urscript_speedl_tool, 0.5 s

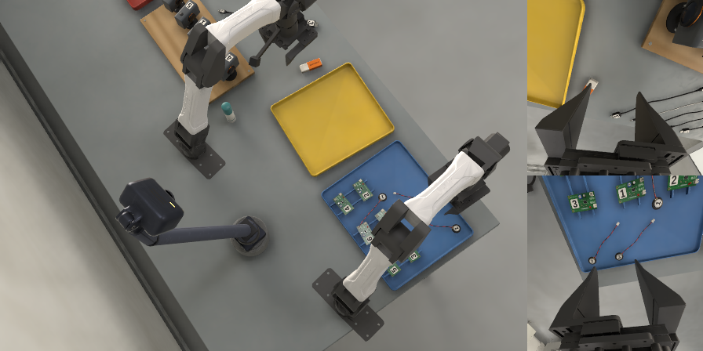R 225 1718 437, -12 99 -4, -57 -4 82, 62. L -170 1736 871, -1 100 3, -68 -3 73, 75. Camera 1834, -11 95 29, 99 12 0

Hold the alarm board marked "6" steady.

speedl(in_tool([0.127, 0.050, 0.049, -0.27, 0.13, 1.32]), a=5) # right
rq_move(84) # right
speedl(in_tool([0.000, 0.000, 0.000, 0.00, 0.00, 0.00]), a=5) # left
rq_move(0) # left
